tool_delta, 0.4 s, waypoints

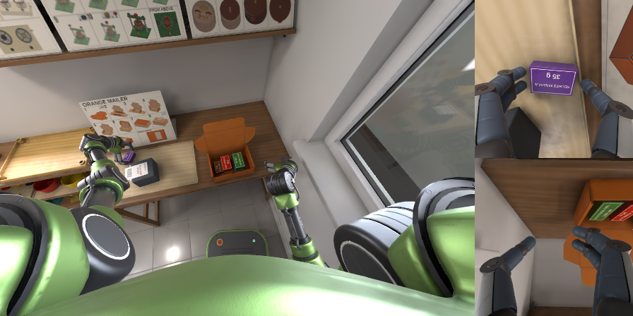R 184 672 372, -16 71 69, -95 8 -30, 55, tips 0 -37 145, 12 35 146, -12 35 147. L -649 814 483, 0 100 0, 13 0 99, 82, tips 0 50 146, 12 -49 147, -12 -49 146. Base. Head -2 60. Camera 1665, 0 87 50, 100 0 0

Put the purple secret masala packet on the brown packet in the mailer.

R500500500500500500499t500500500i500500500m500500500 L500500500500500500476t500488500i500513500m500513500 B500500500 E499499
